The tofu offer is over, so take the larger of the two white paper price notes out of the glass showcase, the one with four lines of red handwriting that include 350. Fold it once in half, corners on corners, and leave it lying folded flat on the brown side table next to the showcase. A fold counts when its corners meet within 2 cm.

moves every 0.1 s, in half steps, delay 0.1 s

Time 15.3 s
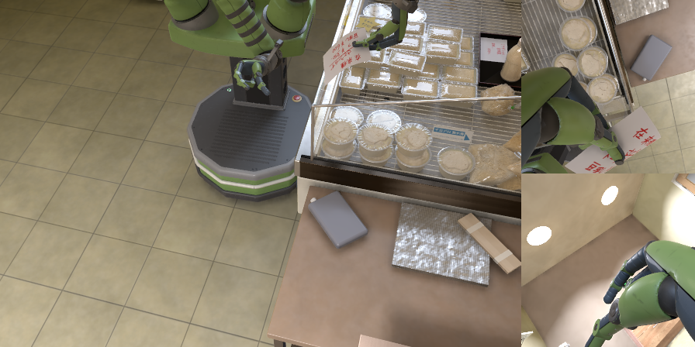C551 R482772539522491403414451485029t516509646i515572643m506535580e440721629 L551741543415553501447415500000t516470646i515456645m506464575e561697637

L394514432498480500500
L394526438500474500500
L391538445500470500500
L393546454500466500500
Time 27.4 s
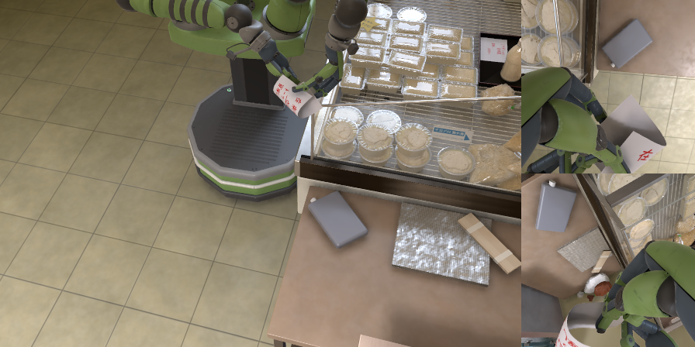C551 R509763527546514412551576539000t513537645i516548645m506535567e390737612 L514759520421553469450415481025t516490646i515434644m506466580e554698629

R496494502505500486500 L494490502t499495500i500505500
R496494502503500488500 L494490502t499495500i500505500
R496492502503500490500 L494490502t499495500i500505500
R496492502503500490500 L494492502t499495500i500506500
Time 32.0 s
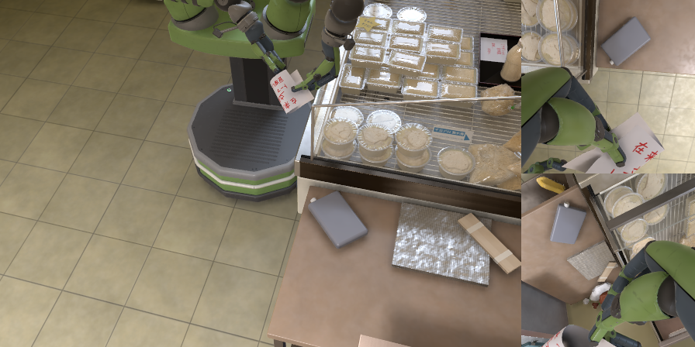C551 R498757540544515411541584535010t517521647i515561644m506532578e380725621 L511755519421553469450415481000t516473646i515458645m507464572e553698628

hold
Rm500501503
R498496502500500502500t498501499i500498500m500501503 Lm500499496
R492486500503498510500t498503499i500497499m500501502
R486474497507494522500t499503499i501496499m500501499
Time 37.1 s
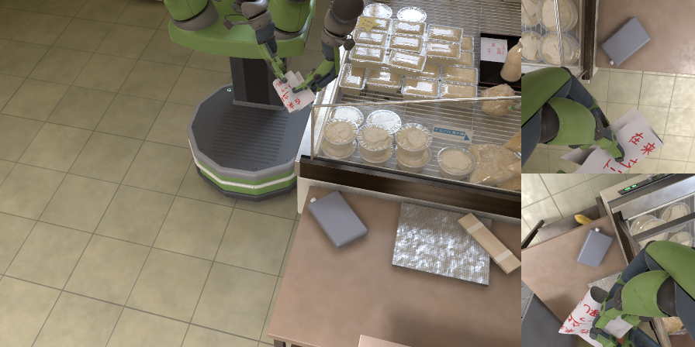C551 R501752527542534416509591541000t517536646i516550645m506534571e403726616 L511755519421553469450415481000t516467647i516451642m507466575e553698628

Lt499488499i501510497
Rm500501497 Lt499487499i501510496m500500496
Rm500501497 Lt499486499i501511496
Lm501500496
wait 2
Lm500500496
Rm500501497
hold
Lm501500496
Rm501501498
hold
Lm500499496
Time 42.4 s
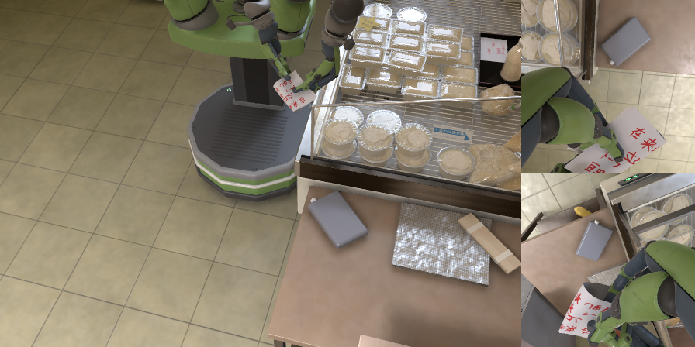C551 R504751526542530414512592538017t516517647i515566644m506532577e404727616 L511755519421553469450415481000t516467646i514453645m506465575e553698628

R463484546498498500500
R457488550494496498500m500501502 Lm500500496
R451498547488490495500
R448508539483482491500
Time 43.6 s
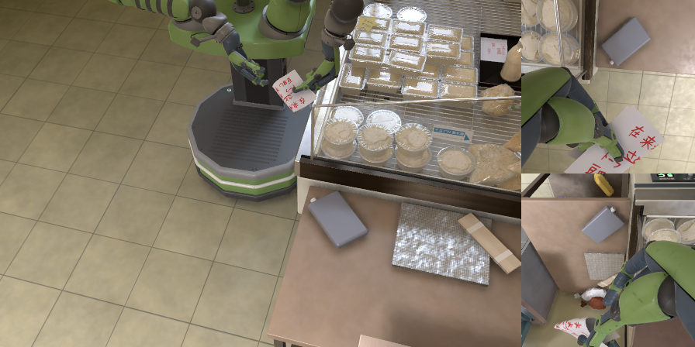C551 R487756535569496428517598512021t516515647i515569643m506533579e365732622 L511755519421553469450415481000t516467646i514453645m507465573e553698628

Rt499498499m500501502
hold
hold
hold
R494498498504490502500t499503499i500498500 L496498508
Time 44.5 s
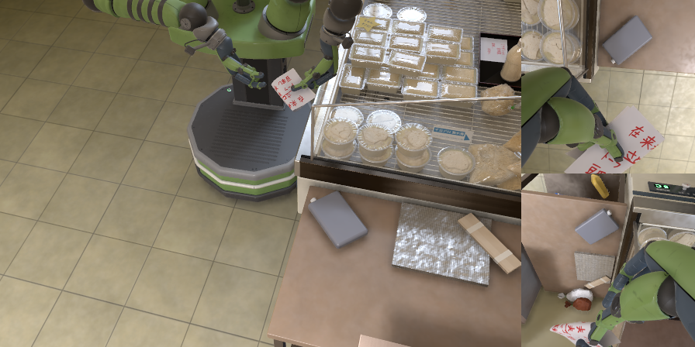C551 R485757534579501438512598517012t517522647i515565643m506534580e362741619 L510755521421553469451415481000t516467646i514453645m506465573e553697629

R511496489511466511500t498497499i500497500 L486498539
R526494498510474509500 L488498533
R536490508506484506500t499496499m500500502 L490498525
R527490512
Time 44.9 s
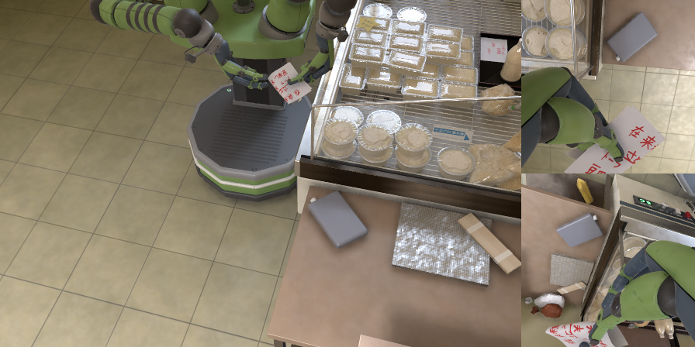C551 R488758533589510455502597525010t516523647i515562643m506534580e368749613 L508755527421553469450415481000t516467646i514453645m506465573e553694635

hold
hold
hold
hold
R498498502t499503498i500498500
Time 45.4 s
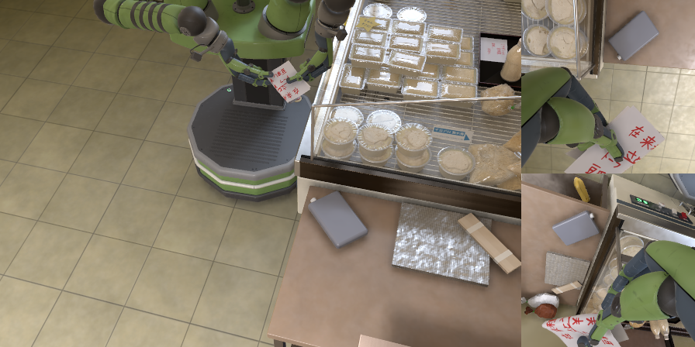C551 R491757534589511456501597525011t516522647i515562643m506534581e371748612 L508755528421553469450415481000t516467646i514453645m506465573e553693636

R496498502t499505498i500496500
R496500502t499505498
R494500502t499505498i500496500
R494500500t498505498i499496500
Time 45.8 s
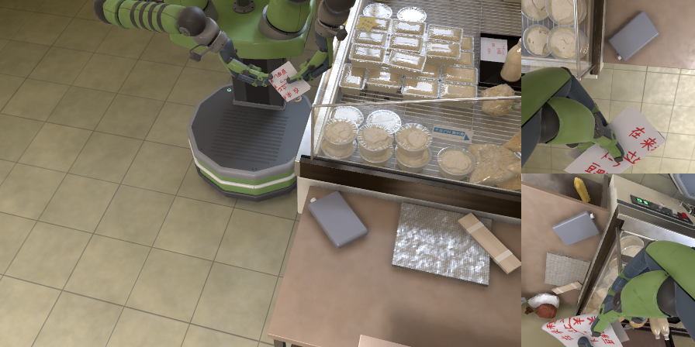C551 R491757534589511456501597525000t517532646i516559644m506534582e371748612 L508755528421553469450415481000t516467646i514453645m506465573e553693636

Rt498505498i499496500m500499500
Rt498505499i500495500
Ri500495500m501499499
Ri500494500
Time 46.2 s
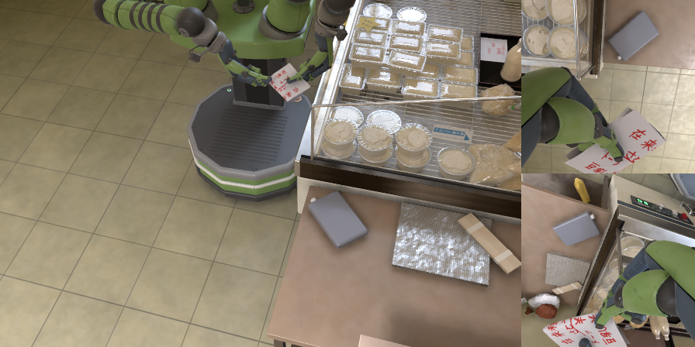C551 R490757534589511456501597525000t516540645i515555644m506534582e371748612 L508755528421553469450415481000t516467646i514453645m506465573e553693636

Ri500493500
Rt499500500i501497499
Rt500511499i502489495m500500498
Rt500521496i503480490m500500496
R498498502t501525495i503477489m500500497
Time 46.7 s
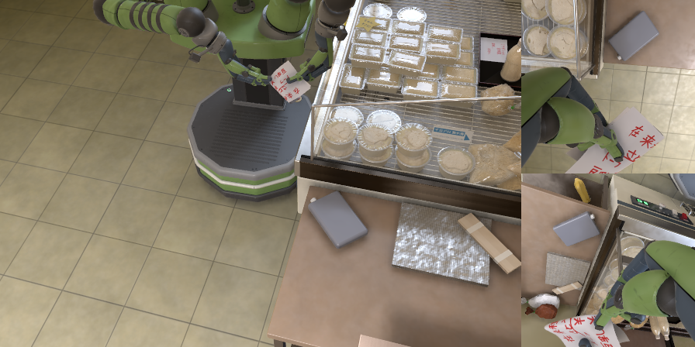C551 R490757534589511456501597525000t516539645i515554645m507533581e371748612 L508755528421553469450415481000t516467646i514453645m506465573e553693636

R498498500t500514498i502483492
R498500494t499496501i501496496m500500499
R501500484498496500500t499483502i500505499m500500501
R506502474496492500500t498481501i500507499
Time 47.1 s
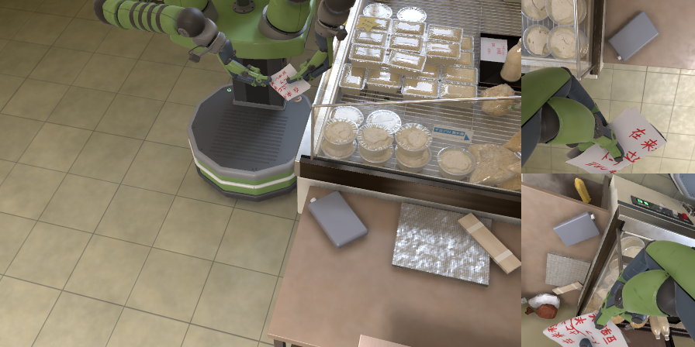C551 R490757533589511456501597525000t516540645i515553644m507534580e371748612 L508755528421553469450415481000t516467646i514453645m506465573e553693636

R512502465496488500500t498480501i499509501
R518502461496486500500t498490500i500504501
R526498467496486500500t499496500
R527498480498488500500i500499500
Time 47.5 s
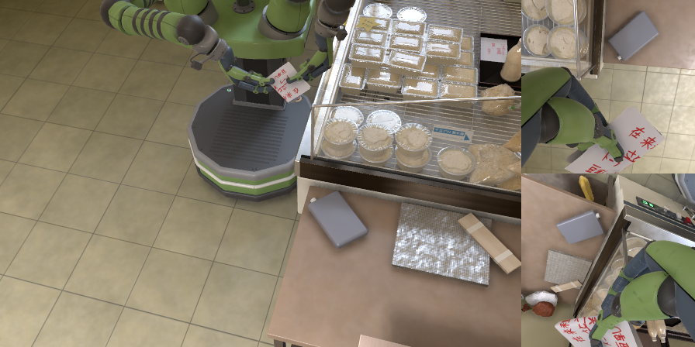C551 R492758528592510462499597523009t516522647i515561644m507532582e377752609 L508755528421553469450415481000t516467646i514453645m506465573e553693636

R521496491t499499499m500502500
hold
R500496502498500500500t499498499
hold
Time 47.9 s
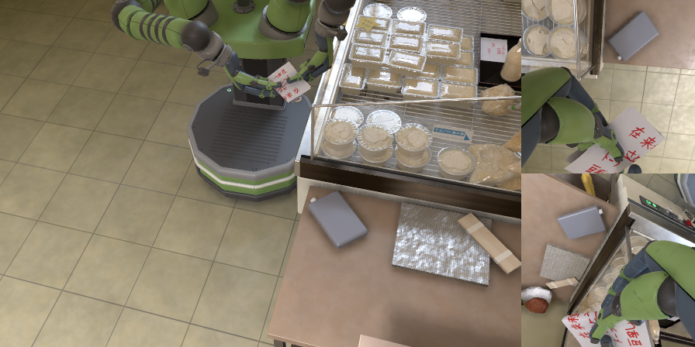C551 R496758525594510467498597522007t516525647i515560644m507533582e384753607 L508755528421553469450415481000t516467646i514453645m506465573e553693636

hold
hold
R498498502t498503500i500497500m500501499
R496498500t498505500i500495500
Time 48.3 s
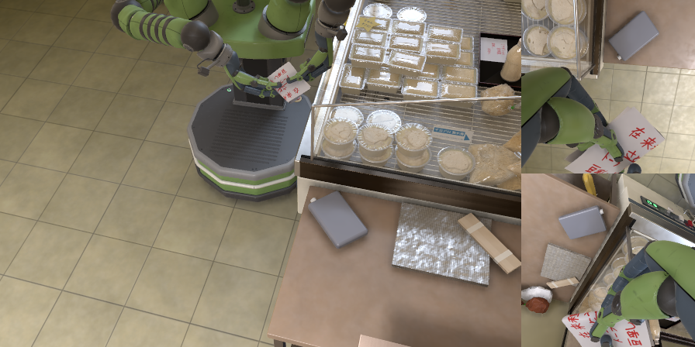C551 R496758525594510466498598522006t516526646i515560644m507533582e384753607 L508755528421553469450415481000t516467646i514453645m506465573e553693636

R494498500i500495500
R494498500t499505500i500495500
R494498502t499504499i500495500 Lm500500496
R494500502i500494500
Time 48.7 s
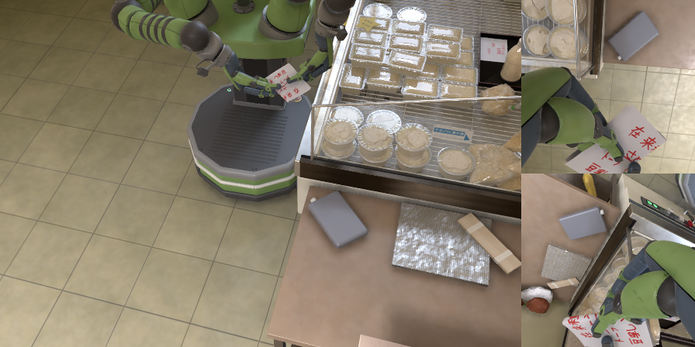C551 R495758524594510466498598522000t516531647i515555644m507533582e384753607 L508755528421553469450415481000t516467646i514453645m506465573e553693636

Rt499504499i500494499
Rt499505499i500494499
Rt499505499i500494499
Rt499505499 Lm501500496
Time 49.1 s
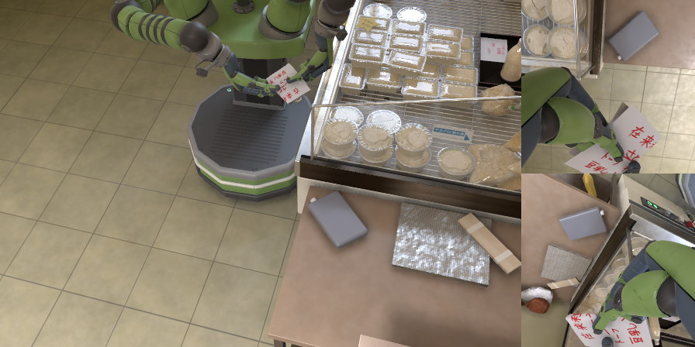C551 R495758524594510466498598522000t516535646i515550644m507534581e384753607 L508755528421553469450415481000t516467646i514453645m506465572e553693636

Ri501495498m500499499
Rt499515498i502486493m500499496
Rt500524496i503477488m500500496
Rt501527496i504475487m500500496
R498498502
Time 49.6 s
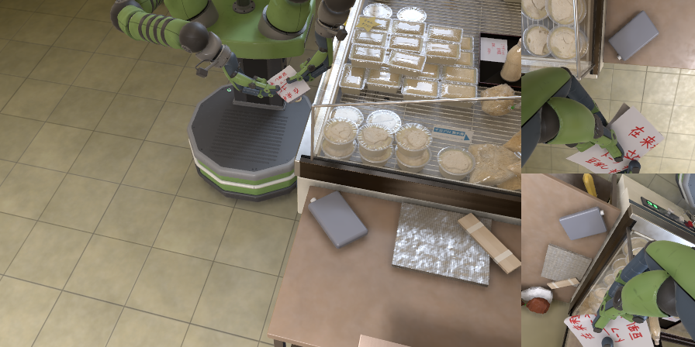C551 R495758524594510467498598522000t518536646i521549645m506534579e384753607 L508755528421553469451415481000t516467646i514453645m507466572e553693636

R496498498t498521497i496479488
R498498496t501504500i499494495m500499500
R501500488498498500500t500489501i498507499m500500502
R501502478t498486501i494511500
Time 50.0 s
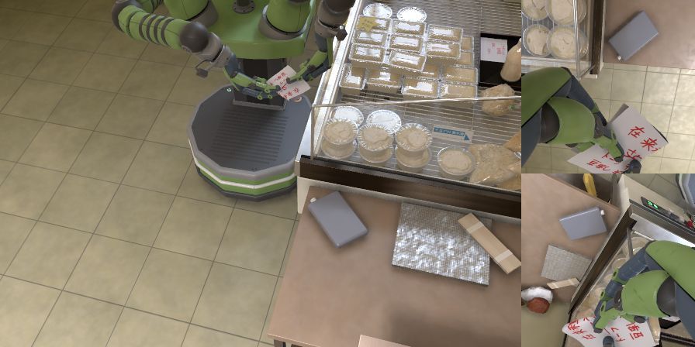C551 R495758524594510467498598522000t515536646i519550644m506534578e384753607 L508755528421553469450415481000t516467646i514453645m507466572e553693636

R510502469498496502500t499484501i497512501m500500502
R518500465498494502500t499490500i499506501
R528498470498494502500t499496500
R531496478498494502500i500499500
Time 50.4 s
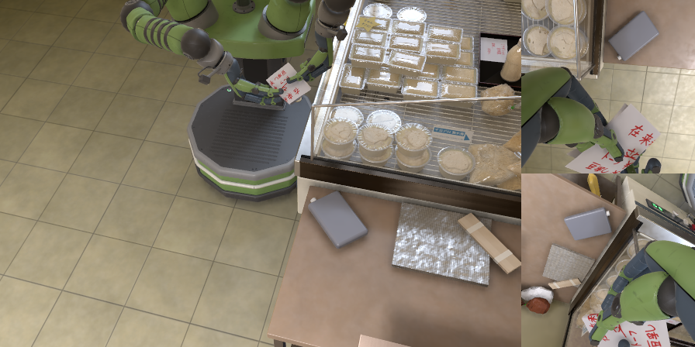C551 R497759518595510469496598520010t516522647i515561644m506533580e391754606 L508755528421553469450415481000t516467646i514453645m507466572e553693636

R525496489
R512496497
hold
hold
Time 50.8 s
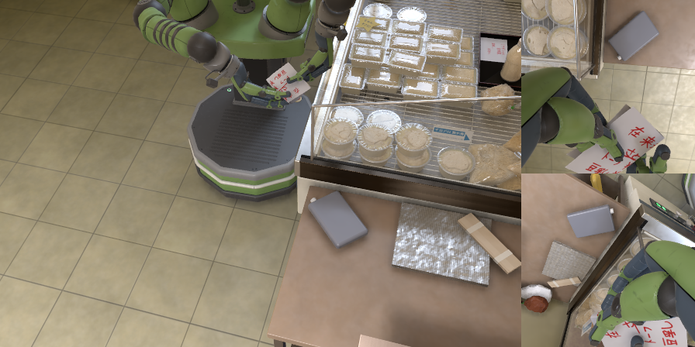C551 R501759515595511471495598520009t516522647i515561644m506533580e401754605 L508755528421553469450415481000t516467646i514453645m507466572e553693636

hold
R498498502t499501500i500498500
R496498502t499505500i500494500
R494498500
Rt499504500i500494500
R494498500t499504499i500494499
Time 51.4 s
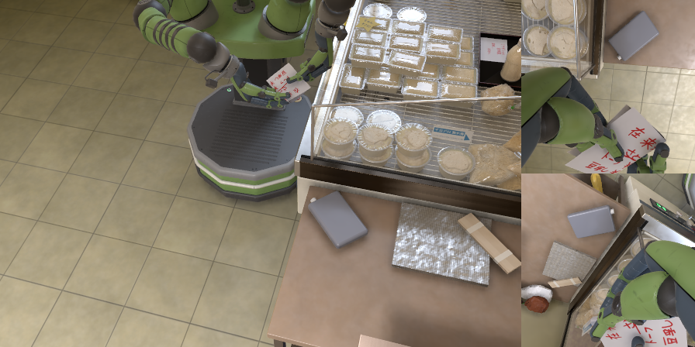C551 R501759515595511471495598520003t516527647i515556644m506533580e401754605 L508755528421553469450415481000t516467646i514453645m507466572e553693636

R494498502i500494499
Rt499504499i500494499
Rt499505500i500495500
R498498504t499505500i500495500
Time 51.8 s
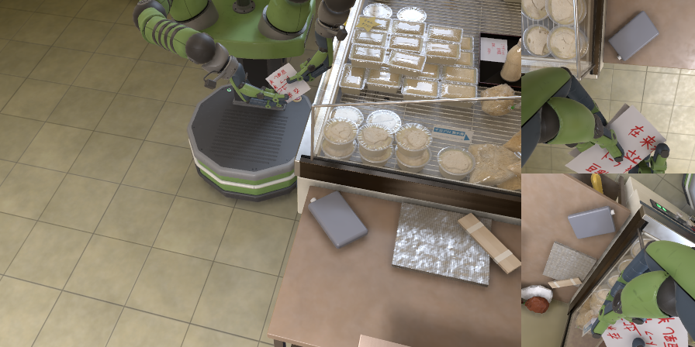C551 R500759515595511471495598520000t516530646i515551644m506534580e401754605 L508755528421553469450415481000t516467646i514453645m507466572e553693636

Ri500495500
Rt499504499i500494499
Ri500493499
Ri500493499
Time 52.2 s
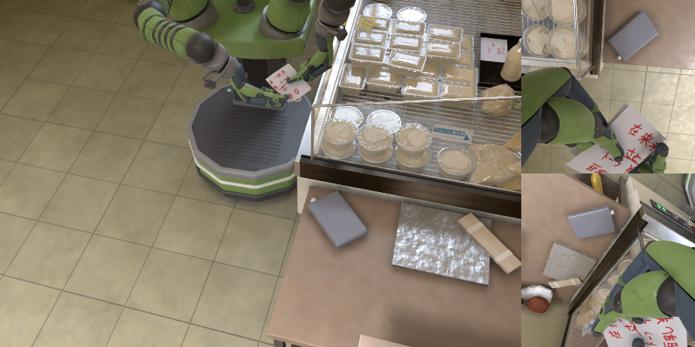C551 R500759515595511471495598520000t516531646i515547645m506534580e401754605 L508755528421553469450415481000t516467646i514453645m507466572e553693636

Rt499506500i501492497
Rt500516499i504483492m501500497
Rt501525497i505476487
R498498502t500518498i503483490
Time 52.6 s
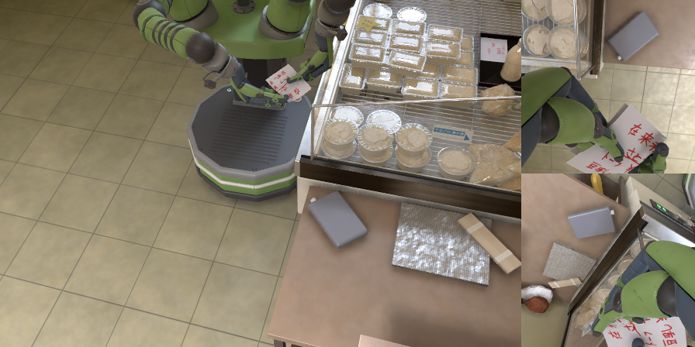C551 R500759515595511471495598520000t517532646i517546645m506534579e401754605 L508755528421553469450415481000t516467646i514453645m507466572e553693636

R496498502t498501501i499500496m500499500
R482500503498502498500t498486500i499517498m500499502
R461504508498504498500t497481500i497520499
R441504522500510498500t498481499i498520500
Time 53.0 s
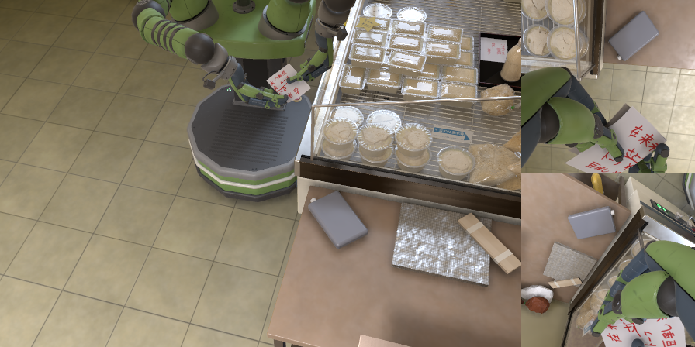C551 R499759515595510470496598519001t516528647i516554643m507533580e400754605 L508755528421553469451415481000t516467646i514453645m507466572e553693636

R429502546502518498500t498490500i499509501
R430498570506528498500t499495500i500502500
R439496589508532498500t499497499i500499500m500502501
R452492599510534499500
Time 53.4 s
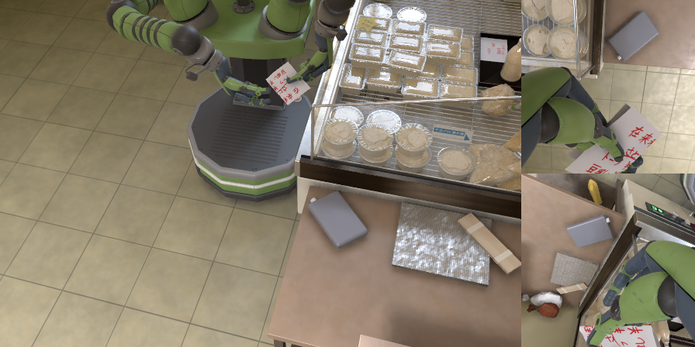C551 R487759522591510459499598521018t516517647i515568644m506532581e380754608 L508755528421553470450415481000t516467646i514453645m507466572e553693636

R466490604512534501500i500499500
R476490595512532501500
R487490579510526501500
R493492554506518500500
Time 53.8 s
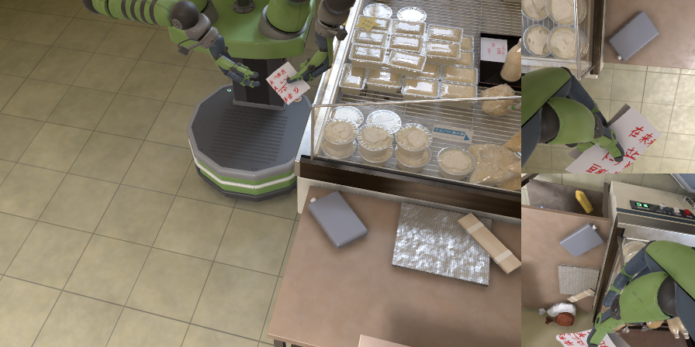C551 R481758537580513442505596527017t517518647i515567644m506533581e362742618 L508755528421553470450415481000t516467646i514453645m507466572e553693636

hold
Rm500501501
R500498504
Rt499496498
Rt499501498i500499500
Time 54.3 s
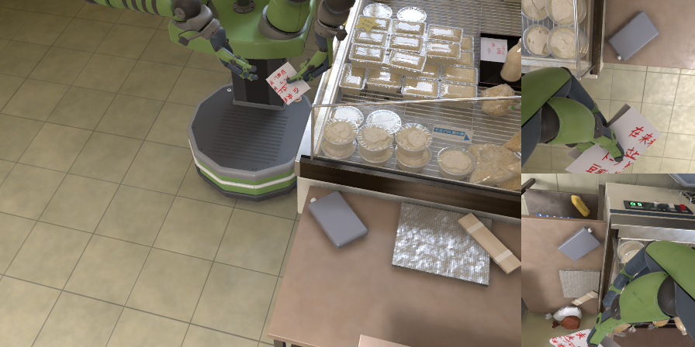C551 R480758542577514438506596529017t517518647i515567644m506533582e360736622 L508755528421553470450415481000t516467646i514453645m507466572e553693636

R502498494500492500500t499505498i500495500
R507500480498484500500t498505498
R514500465498476500500t498505498i500495500
R521500455496470502500t498505498i500495500
